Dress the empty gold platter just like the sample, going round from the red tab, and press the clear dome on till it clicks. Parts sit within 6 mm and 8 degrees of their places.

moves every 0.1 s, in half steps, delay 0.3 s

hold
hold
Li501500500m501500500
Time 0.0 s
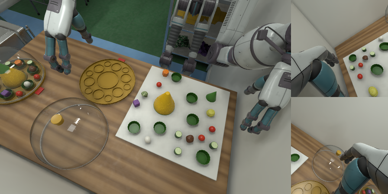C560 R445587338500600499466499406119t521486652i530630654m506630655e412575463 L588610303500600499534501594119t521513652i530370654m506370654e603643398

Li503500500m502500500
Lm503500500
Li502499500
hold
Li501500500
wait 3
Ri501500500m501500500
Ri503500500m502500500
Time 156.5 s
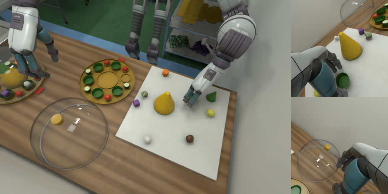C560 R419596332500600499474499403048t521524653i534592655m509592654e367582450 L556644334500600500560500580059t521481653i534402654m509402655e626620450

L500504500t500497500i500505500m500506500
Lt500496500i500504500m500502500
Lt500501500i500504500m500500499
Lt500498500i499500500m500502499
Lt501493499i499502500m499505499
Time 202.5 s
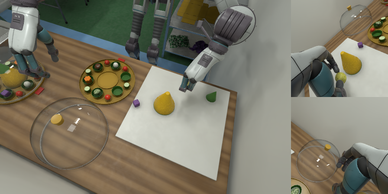C560 R419596332500600499474499403048t521524653i534592655m509592654e367582450 L544627337501600499563500578014t525466633i526420635m509444578e620621440

L383506513503526501500e431518453
L385506500501524502500e428514448
L387510492501524502500e424512448
L387514487501524502500e419510448
L388514482499524503500e416506451
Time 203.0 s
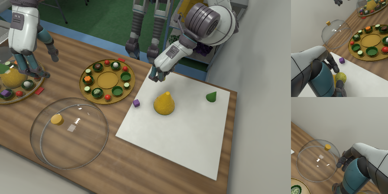C560 R419596332500600499474499403048t521524653i534592655m509592654e368582450 L516627346501600499579500562014t525466633i526420635m509444578e608625433

L389520479499522503500e415506453
L391526480498522501500e415506461
L394536483498522501500
L409548490498518501500
L433560498499514503500
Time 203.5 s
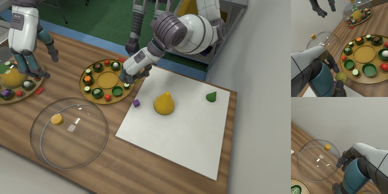C560 R419596332500600499474499403048t521524653i534592655m509592654e368582450 L488631343500600500590500545014t525466633i526420635m509444578e587627420

L463560501
L485550502
L500532500498500501500
L503516501
L502504499500500500500
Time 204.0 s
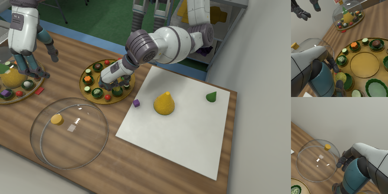C560 R419596332500600499474499403048t521524653i534592655m509592654e367582450 L468643341500600500595500531014t525466633i526420635m509444578e572629416

hold
hold
L500506500t500498499i501503499
L503512501t501500500i500501500
L503516501t500501500i500499500
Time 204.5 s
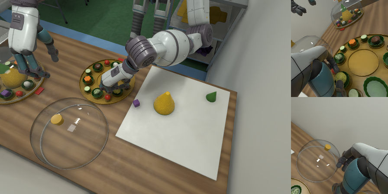C560 R419596332500600499474499403048t521524653i534592655m509592654e367582450 L468647341500600500595500531014t525466633i526420635m509444578e572630417

L502514499t500501500
L500510500t500501499i500499499
Lt500502500
Lt500504500i500497500
Li499497500
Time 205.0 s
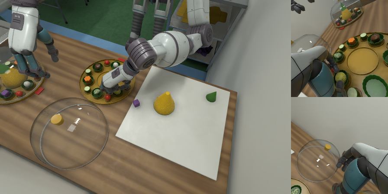C560 R419596332500600499474499403048t521524653i534592655m509592654e367582450 L468649341500600500595500531016t525467634i526418636m509444578e573631418

hold
hold
Lt500499500
L500494500t500503500i499493501m500501506
L500484500t499505500i498489500m500501507
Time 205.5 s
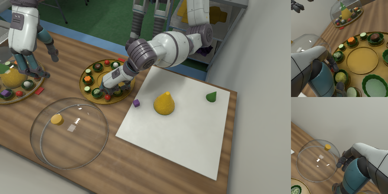C560 R419596332500600499474499403048t521524653i534592655m509592654e367582450 L468650341500600500595500531021t525472634i525416635m509444578e573631418

L511474491500498500500i499492500m500500507
L531468478500494500500t500501500i500498500m500500507
L556470461500488500500i500502500m500500506
L576480449500484500500m500501505
L583494444500482500500
L580502447500484500500
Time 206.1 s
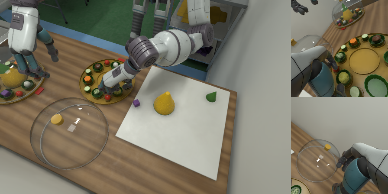C560 R419596332500600499474499403048t521524653i534592655m509592654e367582450 L470646339500600500595500533030t524476634i524406635m509445588e574629417

L563510457500486500500
L543520471
L522522486499496498500
L509514495499498498500
hold
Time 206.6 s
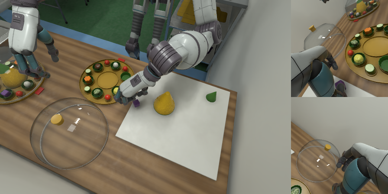C560 R419596332500600499474499403048t521524653i534592655m509592654e367582450 L489644326499600500589501545028t525475634i524408635m509446592e583626417

hold
hold
L500506500500498500500t499498500i500502500
L500514500t500494500i501505500
L498518501500496500500
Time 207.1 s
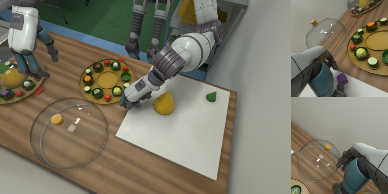C560 R419596332500600499474499403048t521524653i534592655m509592654e367582450 L492647324500600500588500547028t525475634i524408635m509446592e584626417

L498514501i501505500
Li501505500
L500504500t499499499i500505500
Lt500498499i500505500
Lt500497500i500505500
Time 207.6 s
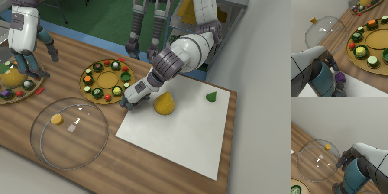C560 R419596332500600499474499403048t521524653i534592655m509592654e367582450 L492650325500600500587500549019t524469634i526414635m509446592e584627419

Lt500497500i501505500
Lt500497500i501505500
Lt500499500i500500501
Lt500499499i500501499
Lt500497499i500504498m500500497
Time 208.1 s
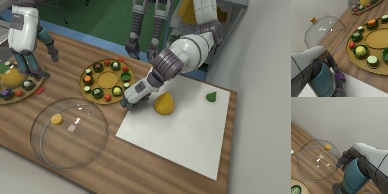C560 R419596332500600499474499403048t521524653i534592655m509592654e367582450 L492650325500600500587500549012t524466633i526422635m509446592e584627419

L500496500t501495498i501506497m500501496
L501484502m500500496
L497472511500494500500t500494498i501507498m500500496
L489462528500484500500m500500496
L481464549500474500500t500494498m500500496e496522524
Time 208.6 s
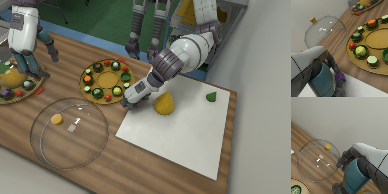C560 R419596332500600499474499403048t521524653i534592655m509592654e367582450 L492649325500600500587500549010t525465633i526423635m509446589e584627419

L476472561500468500500i501507497m500500496
L473484568500464500500
L472488569500462500500m500500496
L472492569500462500500
L472496569502464499500
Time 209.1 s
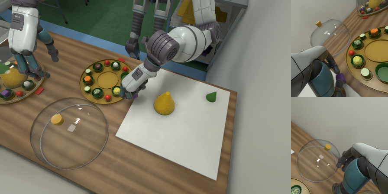C560 R419596333500600499474499403048t521524653i534592655m509592654e367582450 L488642335500600499577501564009t524464633i526424635m509446583e584630423

L472500569501464497500m500498499
L472504569501464497500
L473512563499466498500
L475518555500470500500
L481526542502478499500
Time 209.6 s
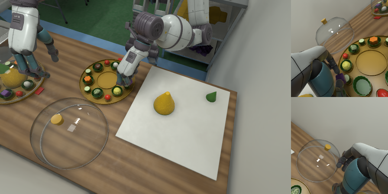C560 R419596332500600499474499403048t521524653i534592655m509592654e367582450 L481640352499600499552501585010t524464633i526424635m509445579e579639433

L491530524501488497500
L496528509
hold
L500504500
hold
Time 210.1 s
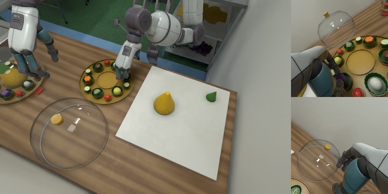C560 R419596333500600499474499403048t521524653i534592655m509592654e367582450 L477646362500600499534501594010t524464633i526424635m509444579e572646442

hold
L501506502500504500500t500497499i500503499
L501512502500506500500t500499500i500501500
L501516502t500501500i500499500
L500514500
L500512500t500502500i500498500
Lt500502500
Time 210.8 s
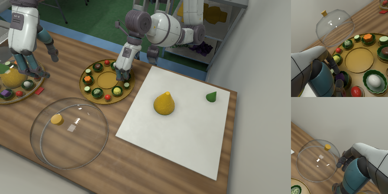C560 R419596332500600499474499403048t521524653i534592655m509592654e367582450 L477648363500600499537501593010t524464634i526424636m509444579e573646443

Lt500504500i499497500
Lt500504500i499496500
hold
Lt500500501
Lt500498500i500498500m500502514
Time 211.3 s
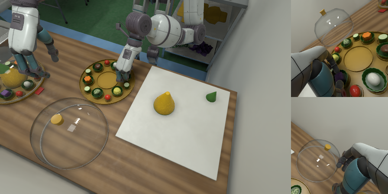C560 R419596332500600499474499403048t521524653i534592655m509592654e367582450 L477650363500600499537501593014t524467633i526421635m509444579e574647444

L500496500t500499500i500499500
L500488500t500498499i500502499m500500509
L504474495t501496499i501505499m500499497
L513458490t501496499i501505499m500500496
L525452480t500499501i500497501m500500503
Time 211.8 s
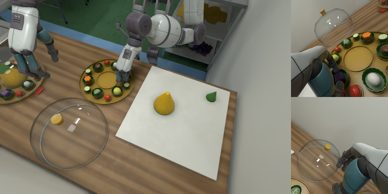C560 R419596332500600499474499403048t521524653i534592655m509592654e367582450 L477650363500600499537501593016t524469633i526418635m509447590e574647444

L538458470
L542470465i499496501
L538478470
L524486481
hold
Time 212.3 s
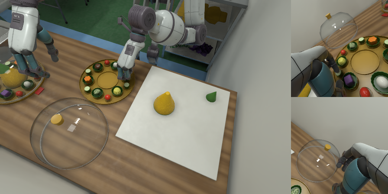C560 R419596333500600499474499403048t521524653i534592655m509592654e367582450 L481641359500600499537501593013t525466634i526418635m509446592e575644439

L502498499
hold
hold
hold
Lt500503504i499495506
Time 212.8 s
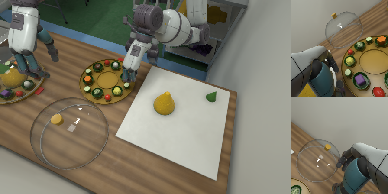C560 R419596332500600499474499403048t521524653i534592655m509592654e367582450 L487637355500600499537501593014t524466634i526417635m509446593e577642437

Lt501513514i497481517
Lt499530519i496465517
Lt499536514i498466509
Lt498529504i499476500
Lt498516498i500489498
Lt498509498
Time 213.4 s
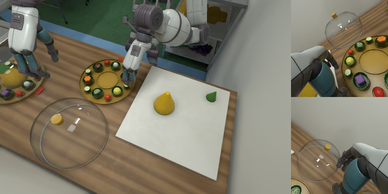C560 R419596332500600499474499403048t521524653i534592655m509592654e367582450 L487637355500600499537501593052t524489652i521387654m509446593e577642437

hold
hold
hold
hold
L504496495500502500500t500491501i500504501
L513490490500504500500t500488501i500507501
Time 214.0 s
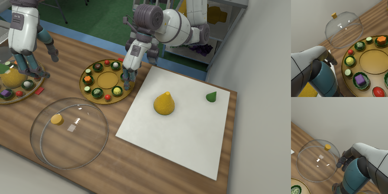C560 R419596332500600499474499403048t521524653i534592655m509592654e367582450 L487637355500600499537501593084t521514652i521373654m509446593e577642437

L524480481500504500500t500487501i500509500
L534472472500506500500t500489500i500507499
L545462463501508502500t500489500i500505498
L554454458501510502500t500489500i500506499
L559450455500512500500t500494500i500508500
L560448452500512500500t500495500i500510500
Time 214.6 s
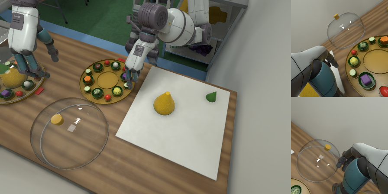C560 R419596332500600499474499403048t521524653i534592655m509592654e367582450 L491634351500600499540501592062t522498653i521386655m509446593e580640434

L560450452500512500500t500496500i500506500
L560450452500512500500t500496500i500505500
L561454454500512500500m500500499
L563454450500510500500t500500501i500501500
L563460450500510500500t500499500i500502500
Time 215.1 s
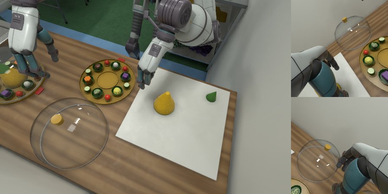C560 R419596332500600499474499403048t521524653i534592655m509592654e367582450 L505622340500600499549501587045t522487653i522398654m509446593e589631426

L561472451500512500500t500495500i500506500m500500499
L545506466t500499500i500501500m500500501
L524536481500504500500i500498500m500500501
L509548495
L503538498
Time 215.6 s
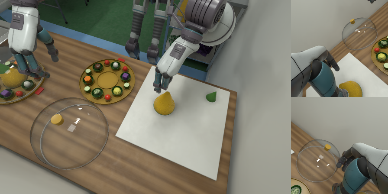C560 R419596332500600499474499403048t521524653i534592655m509592654e367582450 L520612328500600499557500582039t522484653i522402655m509446592e596622420

L500522500
hold
hold
hold
L500516500t500496500i500503500
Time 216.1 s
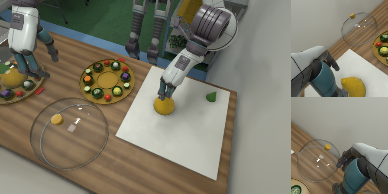C560 R419596332500600499474499403048t521524653i534592655m509592654e367582450 L524620325500600500559500581040t522484653i522400655m509446593e599624423

L500534500t500495500i500505500
L501548502t500495500i500505500
L501546502t500496500i500505500
L500540500t499496500i500505500
L500530500t500496500i501505500
L500518500t500496500i501505500
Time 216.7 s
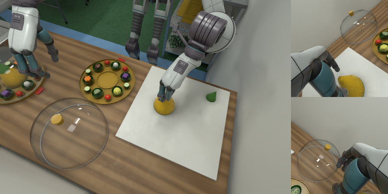C560 R419596332500600499474499403048t521524653i534592655m509592654e367582450 L524625325500600500559500581034t522480653i522405655m509446593e599626426

Lt500496500i500505500
Lt500495500i500504500
Lt500495500i500499500
Lt500499500i500501500
Lt501493498i501509498m500500498
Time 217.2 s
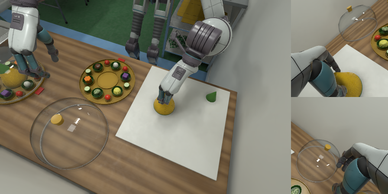C560 R419596332500600499474499403048t521524653i534592655m509592654e367582450 L524632325500600499559500581025t521474654i522412655m509446593e599628429

Lt501486497i502517497m500501496
Lt502481495i503521495
Lm500500496
Lt502480495i503520495m500500496
Lm500500496
Lm500500496
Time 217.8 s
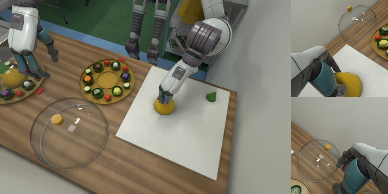C560 R419596332500600499474499403048t521524653i534592655m509592654e367582450 L524632325500600499559501581020t521470653i522414655m509446590e599628429

Lm500500496
L500498500
L498496501m500500496
L498484501
L495466503500502500500
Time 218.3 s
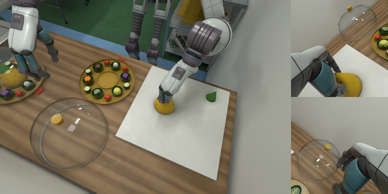C560 R419596332500600499474499403048t521524653i534592655m509592654e367582450 L524632325500600499559501581018t522469653i523416654m509446583e599628429

L476450510500504500500t501480495i503518495m500498499e484490477
L446442526500510500500e470494469
L415446540500514500500
L400458547502516499500
L392470550500518500500
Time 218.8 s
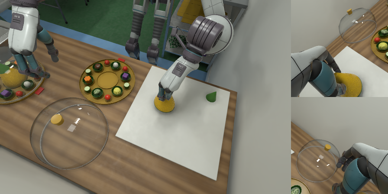C560 R419596332500600499474499403048t521524653i534592655m509592654e367582450 L522627326500600499560501580017t522469653i523417654m509445579e598626427

L391478552501518502500
L391486555501518502500
L390486553501518502500
L390492553500520500500
L390496553500520500500e426510486
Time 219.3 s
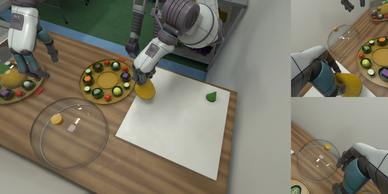C560 R419596332500600499474499403048t521524653i534592655m509592654e367582450 L498618338500600499570500571017t521468653i523417654m509444579e586627419

L390506553501518502500
L391516552501518502500
L404534547501516502500
L424548537500514500500
L452554525
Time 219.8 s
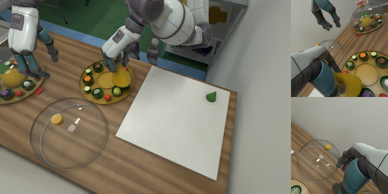C560 R419596332500600499474499403048t521524653i534592655m509592654e367582450 L470616351500600499581500559017t521468653i523417654m509444579e569629415

L478548514501504502500
L493534504t503482496i503519495
hold
hold
hold
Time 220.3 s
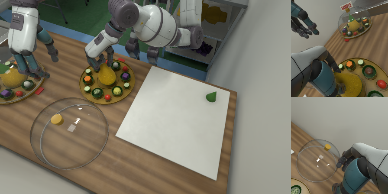C560 R419596332500600499474499403048t521524653i534592655m509592654e367582450 L454628360501600500586500551017t521467653i523417654m509444579e561633419

hold
L501506502t501486497i501514497
L501512502t500495499i500505499
L500516500t500501500i501500500
L500512500i501499500
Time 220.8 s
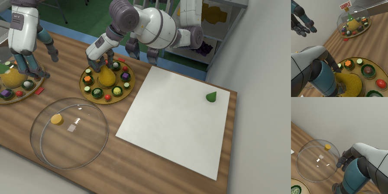C560 R419596332500600499474499403048t521524653i534592655m509592654e367582450 L454630360500600500586500551017t522468653i524417654m509444579e561634420

L500506500t500501500
Li499499500
Lt500503500i499497500
Lt500507500i499493500m500501504
Lt500511499i498488499m500500507
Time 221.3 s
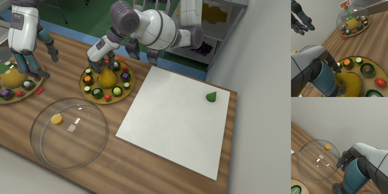C560 R419596333500600499474499403048t521524653i534592655m509592654e367582450 L454632360500600500586501551020t522470653i524415655m509444579e562635421

Lt500508500i499492500m500500507
L500500500t500503500m500500507
L500496500m500501506
L500486500t500503500i500497500m500501505
L508472498
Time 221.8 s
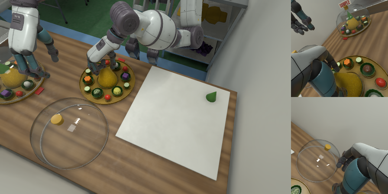C560 R419596332500600499474499403048t521524653i534592655m509592654e367582450 L454633360500600500586500551036t521481653i521404655m509445586e562635421

L528458492500496500500
L556452484500492500500
L583460475500490500500m500500501
L601474466500488500500
L607486460500486500500
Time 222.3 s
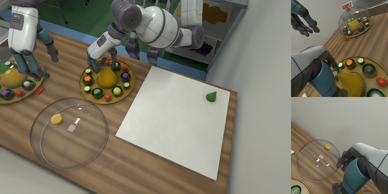C560 R419596332500600499474499403048t521524653i534592655m509592654e367582450 L457626359500600500585501552039t521483653i522401655m509446592e563634419

L606490459502486499500e564492513
L606492459501486497500
L607498460501486497500
L608498462499486498500
L610500466500486500500
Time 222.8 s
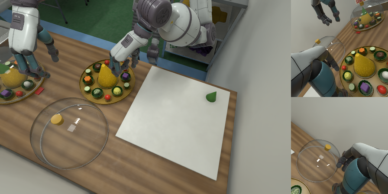C560 R419596332500600499474499403048t521524653i534592655m509592654e367582450 L482621350499600500579501561040t522484653i521401655m509446593e578631420

L611500470500486500500
L611502474500486500500e564490531
L611502479499486498500e560490534
L612504483501486497500
L612504488502486499500
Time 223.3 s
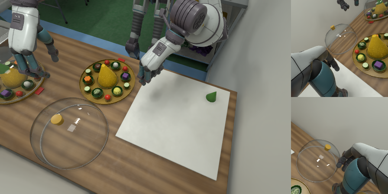C560 R419596332500600499474499403048t521524653i534592655m509592654e367582450 L509621341499600500571501570040t522484653i521401655m509446593e595627425

L614506491500486500500
L615506496500486500500
L614508498499486498500e552490550
L613510501501486497500e546494552
L613514501501486497500
